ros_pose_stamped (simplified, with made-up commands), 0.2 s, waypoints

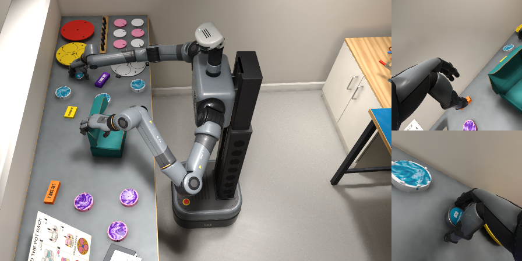R 762 -425 868, 0 1 -100, 95 -32 0, 77, tips 17 0 124, 28 93 125, 6 94 125, -17 94 121. L 556 257 1202, 30 -10 -95, -89 32 -32, 59, tips 17 -9 124, 27 -84 124, 6 -84 124, -16 -85 121. Base. Camera 290 1207 2408, -9 -61 -79, -100 8 5
right_pose: {position: {x: 0.7615, y: -0.4250, z: 0.8681}, orientation: {x: -0.812, y: -0.583, z: -0.001, w: 0.002}}
right_gripper: {position: 0.0774}
right_thumb: {thumb_x: 0.0168, thumb_y: -0.0005, thumb_z: 0.1237}
right_index: {index_x: 0.0278, index_y: 0.0932, index_z: 0.1245}
right_middle: {middle_x: 0.0056, middle_y: 0.0936, middle_z: 0.1245}
right_ring: {ring_x: -0.0168, ring_y: 0.0939, ring_z: 0.1209}
left_pose: {position: {x: 0.5564, y: 0.2566, z: 1.2020}, orientation: {x: -0.568, y: 0.807, z: -0.131, w: 0.094}}
left_gripper: {position: 0.0589}
left_thumb: {thumb_x: 0.0172, thumb_y: -0.0087, thumb_z: 0.1235}
left_index: {index_x: 0.0269, index_y: -0.0839, index_z: 0.1243}
left_middle: {middle_x: 0.0056, middle_y: -0.0842, middle_z: 0.1241}
left_ring: {ring_x: -0.0160, ring_y: -0.0846, ring_z: 0.1207}
base: {forward: 0.0000, left: 0.0000, turn_left: 0.000}

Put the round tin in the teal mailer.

right_pose: {position: {x: 0.7615, y: -0.4247, z: 0.8680}, orientation: {x: -0.812, y: -0.583, z: -0.002, w: 0.002}}
right_gripper: {position: 0.0752}
right_thumb: {thumb_x: 0.0169, thumb_y: 0.0015, thumb_z: 0.1237}
right_index: {index_x: 0.0271, index_y: 0.0903, index_z: 0.1245}
right_middle: {middle_x: 0.0056, middle_y: 0.0913, middle_z: 0.1245}
right_ring: {ring_x: -0.0168, ring_y: 0.0913, ring_z: 0.1209}
left_pose: {position: {x: 0.5563, y: 0.2567, z: 1.2019}, orientation: {x: -0.568, y: 0.807, z: -0.131, w: 0.094}}
left_gripper: {position: 0.0592}
left_thumb: {thumb_x: 0.0172, thumb_y: -0.0089, thumb_z: 0.1234}
left_index: {index_x: 0.0268, index_y: -0.0836, index_z: 0.1243}
left_middle: {middle_x: 0.0056, middle_y: -0.0841, middle_z: 0.1241}
left_ring: {ring_x: -0.0159, ring_y: -0.0848, ring_z: 0.1207}
